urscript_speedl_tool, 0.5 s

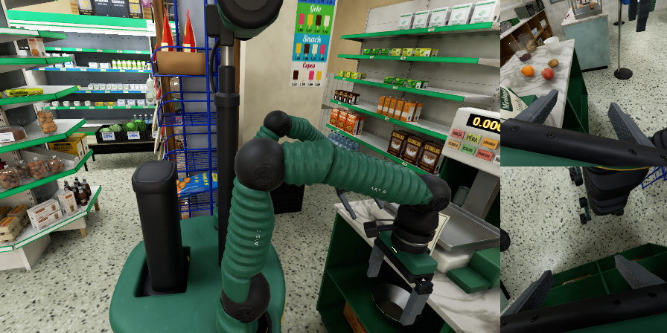R 333 484 403, 0 100 0, -15 0 99, 110. L 433 492 750, 32 51 -80, -91 39 -12, 90. Base. Camera 715, 2 41 91, 100 -4 0

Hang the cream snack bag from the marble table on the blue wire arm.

speedl(in_tool([0.000, 0.001, 0.000, 0.00, 0.00, 0.00]), a=5) # right
rq_move(0) # right
speedl(in_tool([-0.020, -0.039, 0.002, 0.42, 0.19, -0.50]), a=5) # left
rq_move(53) # left
set_base([0.000, 0.000, 0.000])
